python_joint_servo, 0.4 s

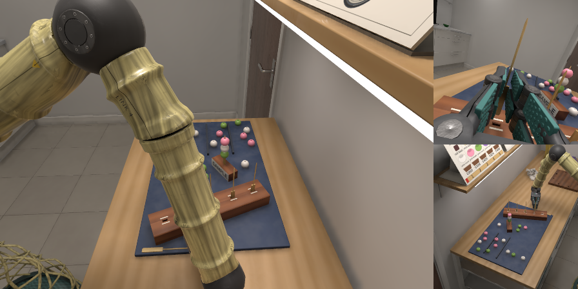R joints 160 53 -80 106 59 -110 10, 279 -709 128, 76 65 -1, 65 -76 0, 11. Torso joints 610. Base. Camera -141 -918 647, 77 23 -59, 29 -96 0
arm.servo_j([2.791, 0.922, -1.396, 1.857, 1.037, -1.915, 0.169])
arm.gripper.move(0.011)
torso.move(0.610)
base.move(0.000, 0.000, 0.000)

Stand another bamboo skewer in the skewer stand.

arm.servo_j([2.789, 0.962, -1.380, 1.831, 1.038, -1.908, 0.170])
arm.gripper.move(0.000)
